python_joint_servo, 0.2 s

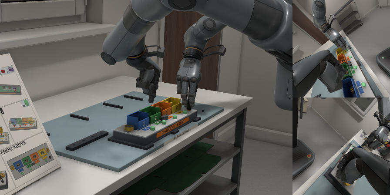R joints 105 73 -110 125 134 -37 -56, 433 -86 73, -1 0 -100, -15 99 0, 10, tips 16 34 123, 25 59 124, 6 62 125, -14 42 56. L joints 110 78 -127 110 -28 39 103, 476 119 122, 0 0 -100, -9 100 0, 0, tips 24 -44 81, 23 -47 124, 6 -44 75, -13 -40 67. Torso joints 517. Base. Camera -139 1297 476, 45 -85 -26, -88 -48 4
right.servo_j([1.831, 1.272, -1.919, 2.181, 2.342, -0.637, -0.981])
right.gripper.move(0.010)
right.move_thumb(0.016, 0.034, 0.123)
right.move_index(0.025, 0.059, 0.124)
right.move_middle(0.006, 0.062, 0.125)
right.move_ring(-0.014, 0.042, 0.056)
left.servo_j([1.924, 1.361, -2.214, 1.912, -0.489, 0.679, 1.791])
left.gripper.move(0.000)
left.move_thumb(0.024, -0.044, 0.081)
left.move_index(0.023, -0.047, 0.124)
left.move_middle(0.006, -0.044, 0.075)
left.move_ring(-0.013, -0.040, 0.067)
torso.move(0.517)
base.move(0.000, 0.000, 0.000)

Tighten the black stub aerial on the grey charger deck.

right.servo_j([1.715, 1.154, -1.751, 1.995, 2.454, -0.984, -1.399])
right.gripper.move(0.015)
right.move_thumb(0.016, 0.031, 0.123)
right.move_index(0.025, 0.062, 0.124)
right.move_middle(0.006, 0.065, 0.124)
right.move_ring(-0.013, 0.042, 0.057)
left.servo_j([1.925, 1.363, -2.213, 1.913, -0.489, 0.681, 1.790])
left.move_thumb(0.024, -0.044, 0.080)
left.move_index(0.024, -0.047, 0.124)
left.move_ring(-0.013, -0.040, 0.068)
